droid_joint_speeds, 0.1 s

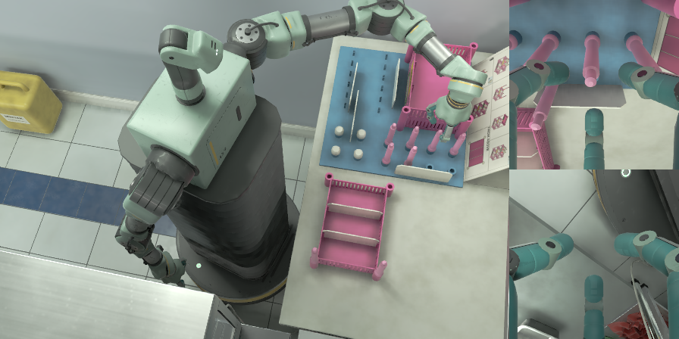R joints -26 11 -8 38 -141 18 118, -71 -290 479, -3 7 -100, 89 46 0, 40, tips 0 -28 147, 24 14 147, -24 14 147. L joints 83 49 -88 74 -126 103 40, 563 383 1030, -1 0 -100, 68 73 0, 47, tips 0 32 146, 28 -16 147, -27 -16 146. Torso joints 502. Base. Camera 525 -447 2428, -25 31 -92, 88 47 -8

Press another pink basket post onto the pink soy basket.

[0.00, 0.00, 0.00, 0.00, 0.00, 0.00, 0.00, 0.72, 0.000, 0.000, 0.000, 0.000, 0.000, 0.000, 0.000, 0.000, 0.000, 0.00, 0.00, 0.00, 0.00, 0.00, 0.00, 0.00, 0.67, 0.000, 0.000, 0.000, 0.000, 0.000, 0.000, 0.000, 0.000, 0.000, 0.000, 0.000, 0.000, 0.00]
